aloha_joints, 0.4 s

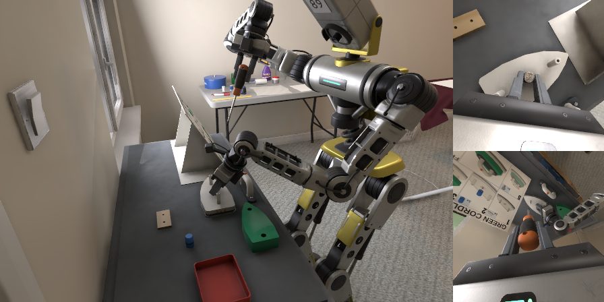R joints 119 51 -72 126 -73 101 -140, 346 -158 371, 39 8 -92, -59 78 -18, 33. L joints 30 -7 -29 89 19 -88 164, 502 -52 49, 33 -41 -85, -78 -62 0, 21. Torso joints 399. Base. Camera 783 717 574, -35 -83 -43, -91 41 -4
[0.521, -0.128, -0.505, 1.555, 0.329, -1.533, 2.863, 0.19, 2.071, 0.884, -1.263, 2.191, -1.273, 1.761, -2.449, 0.30, 0.399, 0.000, 0.000, 0.000]

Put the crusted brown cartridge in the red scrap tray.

[0.527, -0.130, -0.505, 1.552, 0.329, -1.539, 2.864, 0.00, 2.072, 0.884, -1.262, 2.191, -1.273, 1.761, -2.449, 0.00, 0.399, 0.000, 0.000, 0.000]
